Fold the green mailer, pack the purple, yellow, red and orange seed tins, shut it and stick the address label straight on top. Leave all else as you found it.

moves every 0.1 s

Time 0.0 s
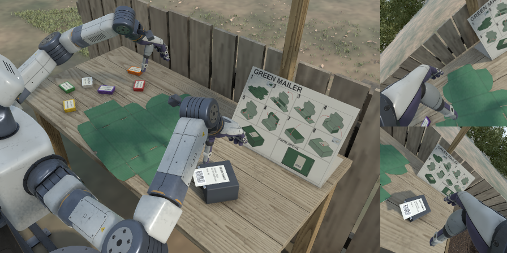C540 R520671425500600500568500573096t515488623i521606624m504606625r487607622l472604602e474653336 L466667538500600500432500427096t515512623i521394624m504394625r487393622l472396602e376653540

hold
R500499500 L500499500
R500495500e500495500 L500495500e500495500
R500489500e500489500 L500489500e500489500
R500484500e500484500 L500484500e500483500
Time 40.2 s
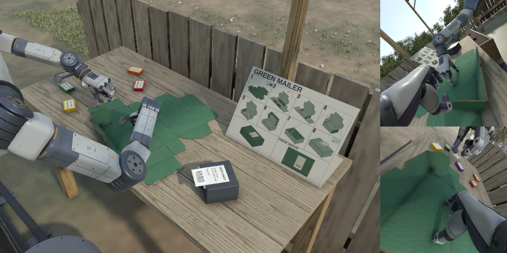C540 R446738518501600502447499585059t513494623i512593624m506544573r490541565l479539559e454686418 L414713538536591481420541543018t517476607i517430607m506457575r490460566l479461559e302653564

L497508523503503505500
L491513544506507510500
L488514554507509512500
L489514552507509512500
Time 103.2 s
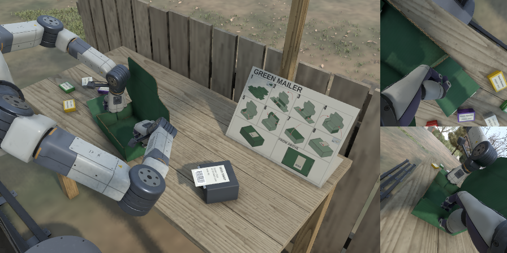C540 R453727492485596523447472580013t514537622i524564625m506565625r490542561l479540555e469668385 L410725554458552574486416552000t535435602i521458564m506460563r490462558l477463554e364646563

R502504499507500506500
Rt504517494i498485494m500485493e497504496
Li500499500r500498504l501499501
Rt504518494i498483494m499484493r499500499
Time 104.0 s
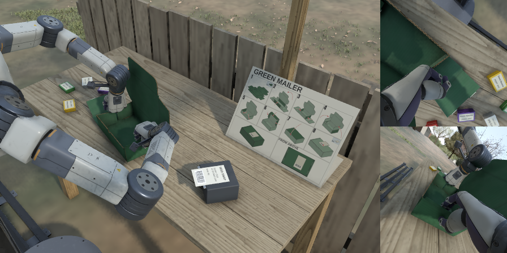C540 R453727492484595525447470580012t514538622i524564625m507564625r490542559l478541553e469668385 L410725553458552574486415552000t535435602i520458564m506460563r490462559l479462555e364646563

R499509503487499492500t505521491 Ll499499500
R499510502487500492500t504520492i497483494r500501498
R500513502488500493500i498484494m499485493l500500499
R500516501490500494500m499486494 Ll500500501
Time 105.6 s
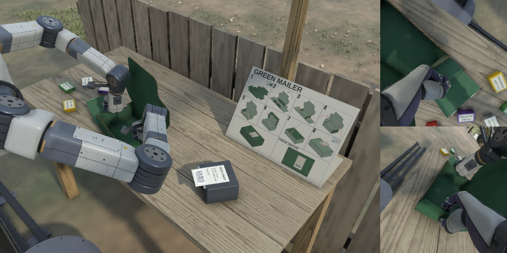C540 R453729493502600499445502583009t514535623i523559624m506559622r490543556l478541551e475660397 L410725553457553574486416552000t535435602i520458564m506460563r490462559l479463555e364647563

R501505500t500497500i500503500m500503500 Lr499500501l499500500
R501500501498500500500 Ll499500500
R500498503496500498500 Ll500500501
R498499505495500497500 L496510503r500499502
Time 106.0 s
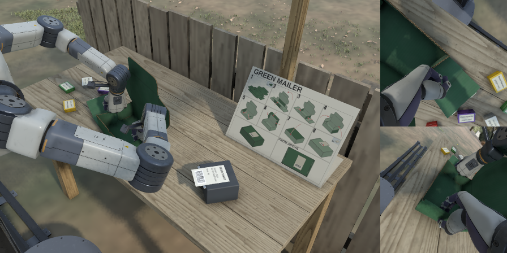C540 R453729493502600496445504583016t514532623i524563624m506563622r490543556l478541551e475660398 L410725553458553574486416552000t535435602i520458564m506460563r489463558l478463554e363647563

Ri500498499 Ll501499501
hold
Rt501502499m500499500 Lr501498502
Rt501503499 L497511503
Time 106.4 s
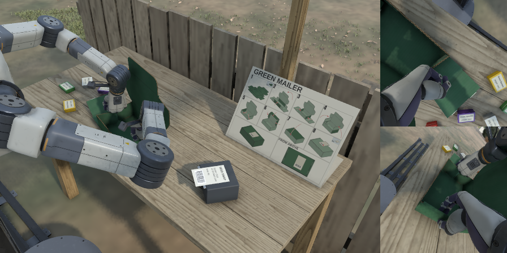C540 R452729493505600493445509583018t514530623i524563624m506563622r490543556l478541551e475659400 L410725553457552574486416552000t535435602i520458564m506460563r490463559l478463554e364646563

Ri500498499m500498500 Ll500499502
Rt501503499
Rt501504499i500497500 Li501500500
R502501502501500501500t502509498i499499500m500499501r500498509l501498508
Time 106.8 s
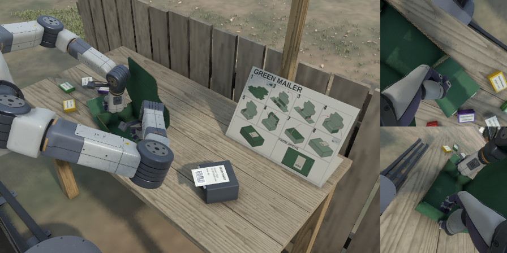C540 R452729493505600493445508583017t514531623i524562624m506562623r490543556l478541551e475659400 L410725553458553574486416552000t535435602i521458563m506460563r490462559l479462554e364646563

R503501500505500504500t504525491i498492498m500492498r500498507l501498506
R503501499508500506500t506538481i497484494m499485493r500499503l501499503
R503501499510500507500t506537481i498483493m499484492r500500497l500501498
R502501500510500507500t506535482i498481493m499482491
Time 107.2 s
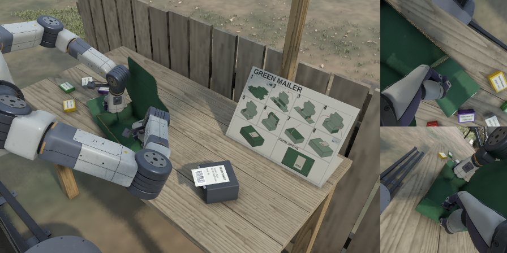C540 R453729492496600505445493583009t514538621i523561624m505562623r490541560l479540555e474661394 L410725553458553574486416552000t535435602i521458563m506460563r490462559l479462554e364646563

R502501501510500507500t506532483m500481490r500501497l500501498 Li499499501
R502501501510500507500i497481492r500501497l500501498 Lr499499502
R502502500510500508500t505532483l500501498 Ll499500502
R502502500510500508500r500501498l500501498
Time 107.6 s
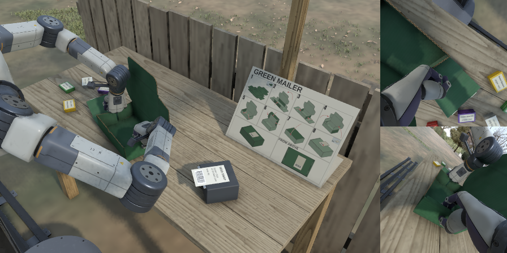C540 R453729492486597520446476581008t515539621i525561625m506562624r490542557l478541553e471666387 L410725553458553574486416552000t535435602i520458564m506460563r490462559l478463554e364646563

R502502500510500507500
R503502500509500506500 Ll500499502
R502502501506500504500
Rt504530485i495480491m499479488l500500499
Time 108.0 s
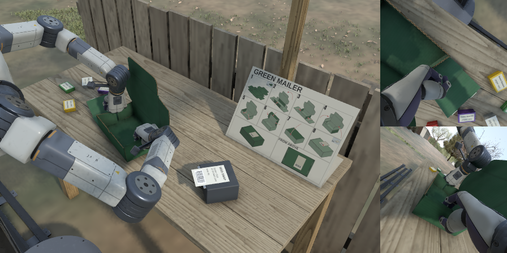C540 R453729492481594530448465578008t515540621i525561625m506562625r490543557l478542552e467671384 L410725553458553574486416552000t535435602i520458564m506460563r490462559l478463554e363646563

Lr501500502
Li500500501
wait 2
R499500501 Lr500499501
R498499501
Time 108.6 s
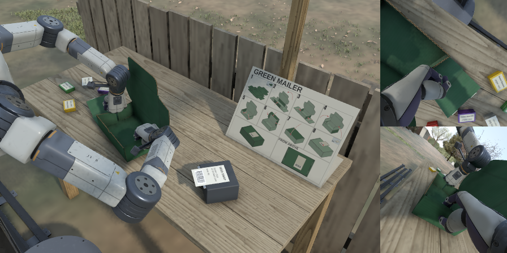C540 R453729492481593530448464578007t515540621i524561625m511562624r490543556l478542551e467671383 L410725553458553574486416552000t535435602i520458564m506460563r490463559l478463554e364646563

R498499501
Rt504529485i496479490m494479487 Lr500499501
hold
L496510503l501499502
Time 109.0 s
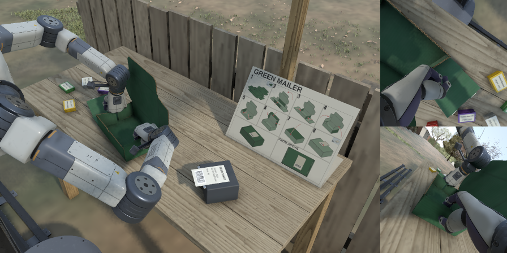C540 R453728492481594530448465578007t516539621i524561625m511562624r490543556l478542551e467671383 L410725553458553574486416552000t535435602i520458564m506460563r490462559l478463554e363646563

R500501501499499500500t503526487i496481491 Lr500499501
R499501502494499497500t503523490i497483493m494481489e509488507
R498501503488500493500t502520491i497484493m494482489 Ll500499502
R499502504485500490500t502518493i498485494m495483490
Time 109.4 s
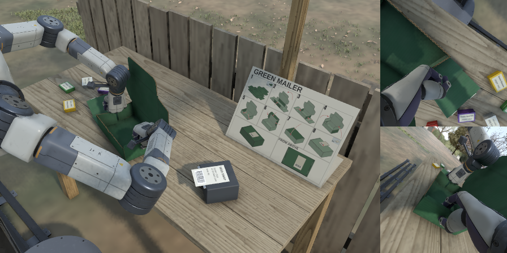C540 R452729492488598518446478581008t515538622i524561624m507561624r490543556l478542551e471666386 L410725553458552574486416552000t535435602i520458564m506460563r490462559l479462554e363646563

R500504504485500490500t503518493i497487494m497485491
R501507504488500492500t503518493i498488495m498486492 Li501500500l499499502
R501510503491500494500t503518493i498489496m499487494 L497511503
R502512502492500495500i499490497m499489495
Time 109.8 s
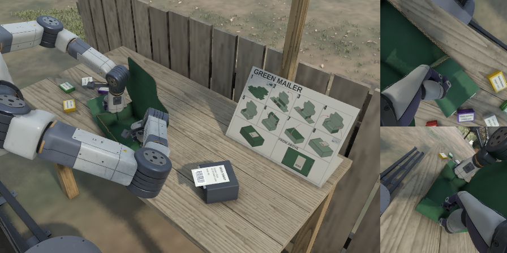C540 R452729492499600503444497583008t514537622i523559623m506559622r490543556l478542551e475661394 L410725553458552574486415551000t535435602i521458563m506460563r490462559l478462554e364647563

R502515502493500496500
R503515501495500498500t503522491i498492498m499493498 Li499500500
hold
Rt503522491 L497512503r499500501
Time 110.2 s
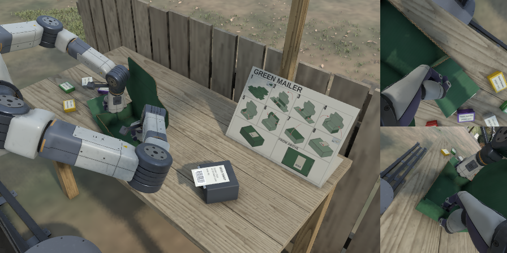C540 R452729492502600498444502583008t514536622i523559624m505559622r490543556l478542551e475659397 L410725553458552574485415551000t535435602i520458563m506460563r490462559l478462554e364647563

hold
L497512504
R503514501t503516494i500494498m500495499 Lr500499500
R503510501t501505498i500498499m500498499
R503507501t500499500i500501500m500501500 Li500500501
R503503501t500497500i499503500m500503500
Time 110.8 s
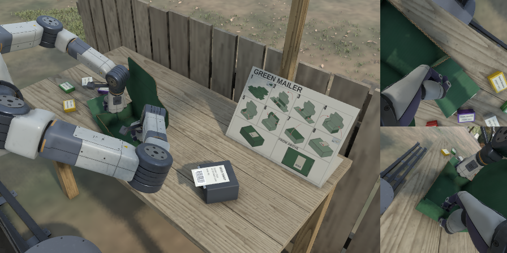C540 R452729492502600498444503583010t514535622i523560624m506560622r490543556l478542551e475659397 L410725553458553574485416552000t535435602i520458563m506460563r490462558l478462554e363647563

R502500502498500500500 Lr500500501
R501499504497500498500i500501500
R499499505496500497500
R500500505497500498500 L496510504
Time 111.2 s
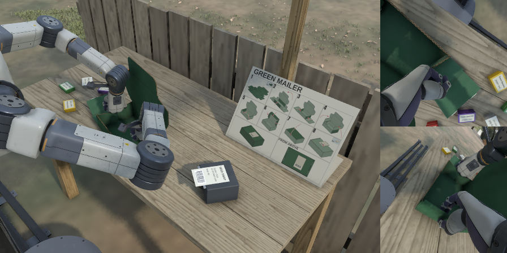C540 R451728493504600494444507583016t514532623i523563624m506563622r490543556l478542551e476658399 L410725553458553574485416552000t535435602i520458564m506460563r490462559l478462554e363647563

hold
Li501499500
Rt500503499
L497511503
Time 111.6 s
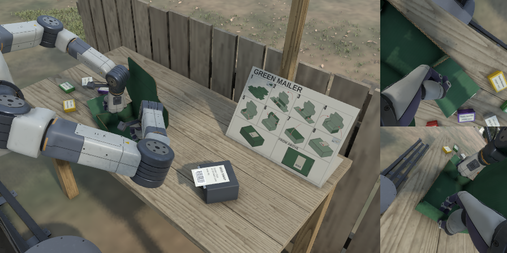C540 R451728493505600493444508583017t514531623i523563624m506563622r490543556l478542551e476658400 L410725553458552574486415552000t535435602i521458563m506460563r490462559l478462554e363646563

Rm499499500 Li500500501l500499503
R502502502t500503499 Lr501500501
R503502503t500504499i499498500
hold
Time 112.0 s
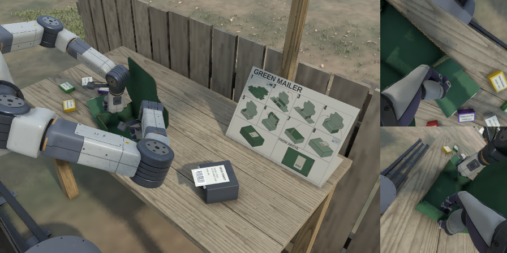C540 R452728493505600493444508583017t515532623i523563624m505563623r490543556l478542551e476658400 L410725553458552574486416552000t535435602i521458564m506460563r490463559l478463554e363647563

hold
Rt499504499 Li499500501
Ri500498499m501499499
R503501501501500502500t501512497i501495498m501498500r500498508l501498508 Lr500499500
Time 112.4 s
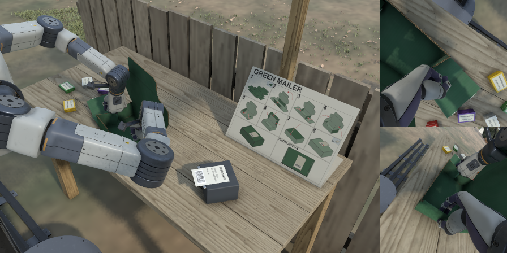C540 R452728493505600494444508583016t515532623i522563624m505563622r490543556l478542551e476658400 L410725553458552574486416552000t535435602i520458564m506460563r491463559l479463554e363647563

R504501500505500504500t503527490i499488496m501491497r500498506l501498506
R504501499509500506500t505537481i498481493m500484494r500499502l501499502
R503501500510500508500m499484493 Ll499498503
R502501500510500508500t505533482i498479492m499482492 Lr499500501
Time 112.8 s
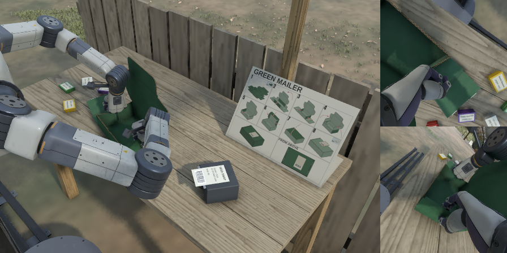C540 R452728492495600506444493583008t515539621i523561624m505562623r490541560l479540554e474661394 L410725553458552574486416552000t535435602i520458564m506460563r490462558l478462554e363647563

R502501501510500507500i498479491m499481491r500501497l501501498
R502502501510500507500i497478491m500481490l500501498 Li501500500
R502502500510500508500r500501497
R503502499510500508500e492511487
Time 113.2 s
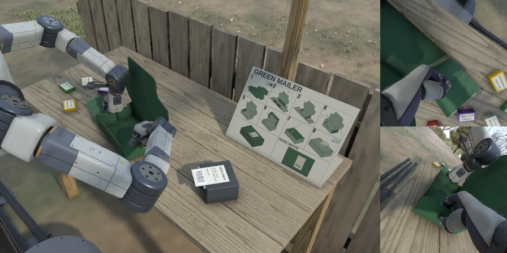C540 R453728492486597521446475580007t517540621i526561625m508561624r490542557l478541552e471666387 L410725553459552574485415551000t535435602i521458564m506460563r490462559l478462554e363646563

R502502499510500507500i494479490m497481489r499501498l500501498
R502502500508500506500t503530484i494478490
Lr500499501
R502501502t505528485i496477489m499479487 Ll500499503
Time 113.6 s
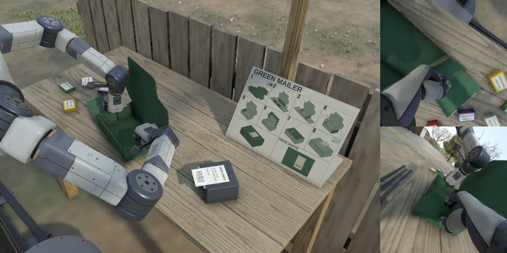C540 R453728491480593529448464578006t516541620i525562625m505562625r490543556l478542551e468669384 L410725554459552574485415551000t535435602i521458564m506460563r490462559l478462554e363646563

hold
hold
Li499499500
Lr500500501
R502500502
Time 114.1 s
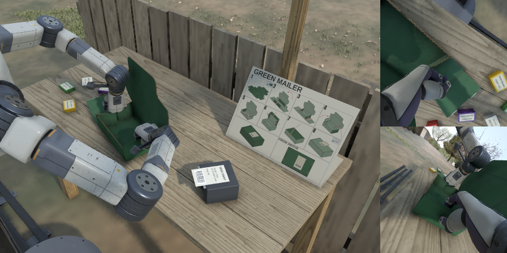C540 R453728491480594529448465578006t516541620i522562625m507562625r490543556l478542551e468669384 L410725553459552574485415551000t535435602i520457563m506460563r490462559l478462555e363646563

hold
Rt505527486m498478486
Li500501500r501499501
hold
